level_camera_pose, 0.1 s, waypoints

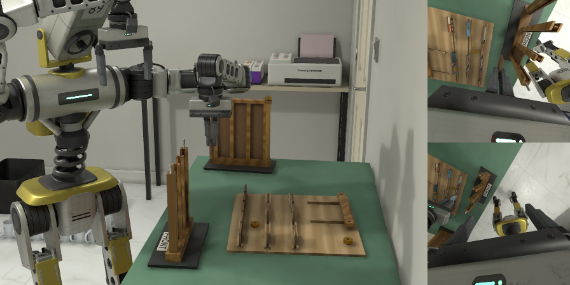R -216 273 1400, 0 100 0, -81 0 -58, 110. L -12 478 1530, 1 100 0, -99 1 11, 5. Base. Camera 762, 0 30 95, 100 1 0
R446568600500600500419500442110 L497619633501600500401501511005 B500500500

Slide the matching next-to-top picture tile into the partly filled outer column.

L481615632501600500400501509006 B500500499
